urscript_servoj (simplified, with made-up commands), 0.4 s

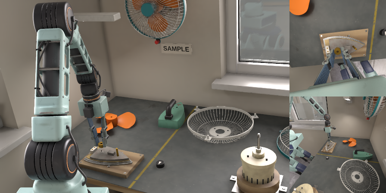R joints 1 27 6 114 -5 40 -160, 470 27 95, 0 -1 -100, -20 -98 1, 25. Torso joints 322. Camera -665 -384 793, 90 17 -41, 13 -98 -11
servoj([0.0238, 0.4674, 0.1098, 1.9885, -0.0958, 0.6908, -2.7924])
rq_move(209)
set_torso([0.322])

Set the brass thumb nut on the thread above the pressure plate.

servoj([0.0268, 0.4758, 0.1165, 1.9904, -0.0962, 0.6803, -2.8034])
rq_move(227)
